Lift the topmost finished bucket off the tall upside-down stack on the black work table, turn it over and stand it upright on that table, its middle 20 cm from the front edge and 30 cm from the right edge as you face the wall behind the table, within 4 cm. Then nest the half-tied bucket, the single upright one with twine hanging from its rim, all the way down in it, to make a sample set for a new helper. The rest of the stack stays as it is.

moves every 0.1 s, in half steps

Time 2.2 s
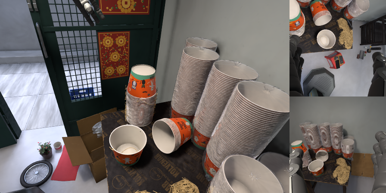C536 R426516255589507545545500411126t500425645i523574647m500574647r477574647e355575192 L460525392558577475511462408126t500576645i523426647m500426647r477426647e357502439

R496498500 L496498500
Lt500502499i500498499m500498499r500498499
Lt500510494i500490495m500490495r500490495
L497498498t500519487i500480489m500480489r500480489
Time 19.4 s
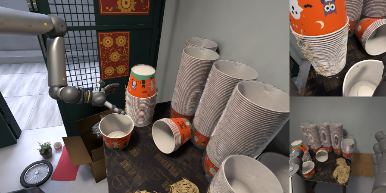C536 R426516255589507545545500411126t500425645i523574647m500574647r477574647e355575192 L479626414590527534532511406126t500592634i523408635m500408635r477408635e404550434

L499494583493506465500t500512489i500487492m500488492r500487492e447520515
L496498572492506470500t500508492e448522513
L494498552495504478500e458522508
L494496525497502489500r500499499e477514503
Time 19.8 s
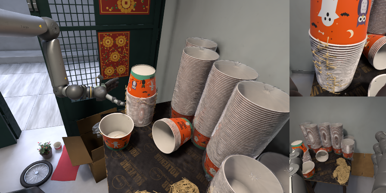C536 R426516255589507545545500411126t500425645i523574647m500574647r477574647e355575192 L479626429595511529529500404126t500601625i523398629m500401631r477398629e394554437

L497496505
hold
hold
L517510503501498498500
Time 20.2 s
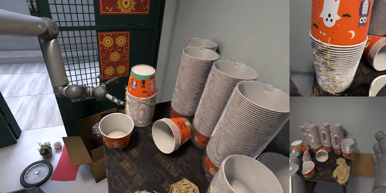C536 R426516255589507545545500411126t500425645i523574647m500574647r477574647e355575192 L480626429595511529529500404126t500602625i523398629m500401631r477398629e393554437

L537522508501498494500e467550492
L556532512503500490500e450580482
L563540515503500490500t500499501i500502501m500499500r500502501e453598465
L559548514502500492500t500500501i500501501m500501501r500501501e477596453
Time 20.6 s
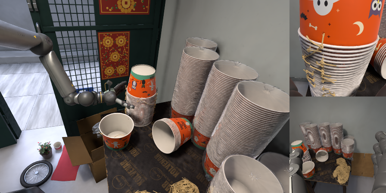C536 R426516255589508545545500411126t500425645i523574647m500574647r477574647e355575192 L493634432595503530530500405126t500601625i523399629m500400630r477399629e385571433

L545556511501500494500t500498502i500501501m500502502r500501501e500582449
L526554504502500497500i500502501m500501500r500502501
L515548502i500502501r500502501
L506540501501500498500t500498502i500502502m500500499r500502502
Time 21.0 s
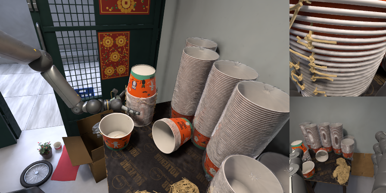C536 R426516255589508545545500411126t500425645i523574647m500574647r477574647e355575192 L499645434595500530530500405126t500600627i523401631m500402631r477401631e385586422

L503532499t500501500i500500501r500500501
L501518498t500500501i500501500m500498499r500501500
Li500501500r500501500
Lt500499500m500498499r500500499
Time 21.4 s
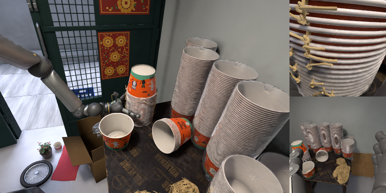C536 R426516255589508545545500411126t500425645i523574647m500574647r477574647e355575192 L499649433595500530530500405126t500600628i523402631m500401631r477402631e386591418

Lt500496503m500503502r500501500
Lt500493506i500505503m500507504r500505503
Lt500491508i500508505m500510506r500508505
Lt500489509i500511507m500511507r500510506
Lt500488509i500512508m500511508r500511508
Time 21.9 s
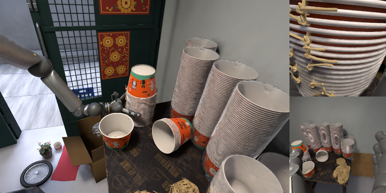C536 R426516255589507545545500411126t500425645i523574647m500574647r477574647e355575192 L499649433595500530530500405126t500592634i523408635m500410636r477409636e386591418

Lt500487508i500510507m500511507r500511507
Lt500493505m500499500r500499500
L498498499t500496502i500501500m500503501r500501500
Lt500494503m500505502r500503501
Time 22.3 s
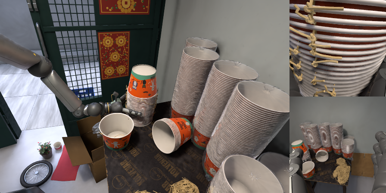C536 R426516255589507545545500411126t500425645i523574647m500574647r477574647e355575192 L499649434595500530530500405126t500585639i523414640m500413639r477413639e386591418

Lt500495502
Lm500506503r500504502
Li500502501
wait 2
L498484499
L498472499
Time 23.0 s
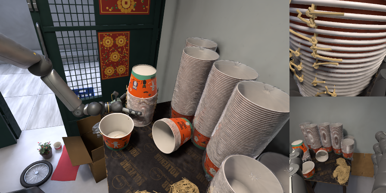C536 R426516255589508545545500411126t500425645i523574647m500574647r477574647e355575192 L499647434595500530530500405126t500585639i523415639m500414639r477414639e386590419

L497464501
L497462501
L500464500500502500500t500495503m500502502r500501501
L500464500m500502501e507470523
